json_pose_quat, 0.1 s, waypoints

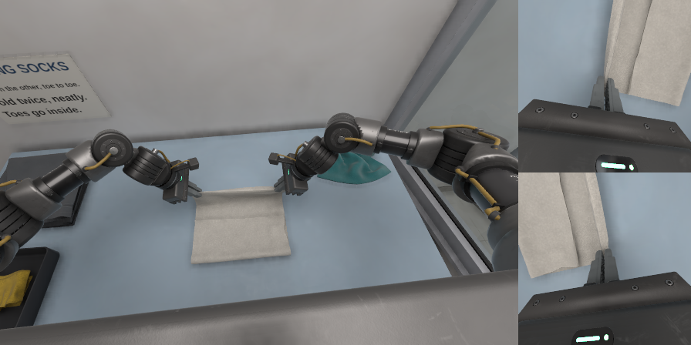R 495 -108 896, 14 39 -91, 99 -3 14, 3. L 502 148 896, 12 -39 -91, -99 3 -14, 4. Base. Head -6 56. Camera 121 -7 1549, 55 -6 -83, -10 -99 0
{"right": {"position": [0.495, -0.108, 0.896], "rotation": [0.093, -0.690, -0.692, -0.192], "gripper": 0.003}, "left": {"position": [0.502, 0.148, 0.896], "rotation": [0.094, 0.669, -0.713, 0.188], "gripper": 0.004}, "base": [0.000, 0.000, 0.000], "head": [-0.104, 0.979]}

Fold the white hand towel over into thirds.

{"right": {"position": [0.485, -0.108, 0.905], "rotation": [0.094, -0.691, -0.692, -0.187], "gripper": 0.000}, "left": {"position": [0.492, 0.149, 0.905], "rotation": [0.096, 0.670, -0.713, 0.183]}, "base": [0.001, 0.000, 0.000], "head": [-0.109, 0.977]}
